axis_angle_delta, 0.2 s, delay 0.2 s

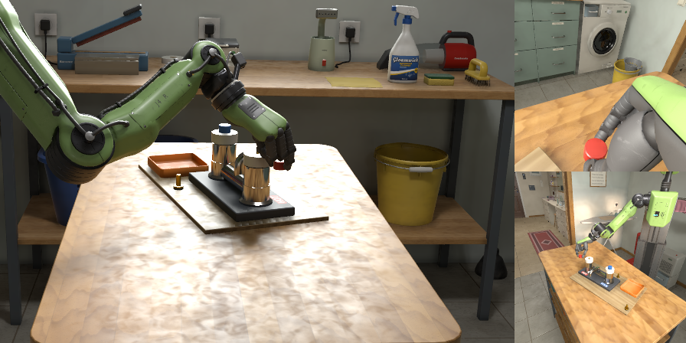R 532 -450 126, 40 1 -92, 8 -100 2, 10, tips 15 29 124, 16 63 125, 7 44 64, -10 42 57. Base. Camera -503 -1512 547, 65 70 -28, 74 -67 4

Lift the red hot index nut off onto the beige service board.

position: -0.4 -2.9 -8.3; rotation: -0.15 -0.13 0.98 3.6; gripper: 0.0; thumb: 0.0 0.6 -0.1; index: 0.0 -0.6 -0.1; middle: 0.0 0.0 0.1; ring: 0.0 0.0 0.0
base: 0.0 0.0 0.0
